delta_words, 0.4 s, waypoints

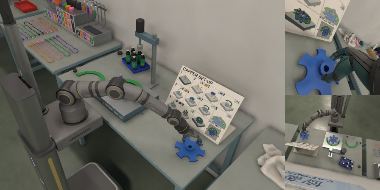R 269 1029 858, -1 100 0, 99 1 -12, 57, tips 13 4 104, 20 74 105, 6 74 105. Base. Camera 1082, 1 63 77, 100 -1 0

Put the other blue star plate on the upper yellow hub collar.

R right 1 down 10 near 3 tipright 1 open 1t500501500i500500500m500500500 B500500500
